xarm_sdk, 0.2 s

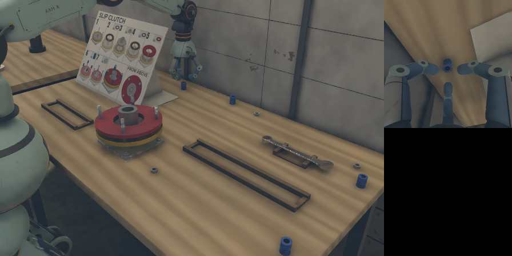R 668 66 47, -1 1 -100, -61 79 1, 37, tips 0 -26 133, 23 13 133, -23 13 133. Base. Camera -210 -906 544, 60 64 -48, 72 -69 0
arm.set_servo_cartesian([668.4, 66.4, 47.2, 179.3, 0.0, -142.4])
arm.set_gripper_position(223)
arm.move_thumb(0.0, -26.4, 132.8)
arm.move_index(23.3, 13.5, 132.6)
arm.move_middle(-23.0, 13.5, 132.8)
base.move(0.0, 0.0, 0.0)

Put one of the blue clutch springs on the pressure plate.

arm.set_servo_cartesian([670.1, 68.0, 27.2, 179.7, 0.1, -142.4])
arm.set_gripper_position(202)
arm.move_thumb(0.0, -24.4, 132.3)
arm.move_index(20.8, 12.0, 131.9)
arm.move_middle(-20.5, 12.0, 132.2)
base.move(-0.1, -0.1, 0.0)
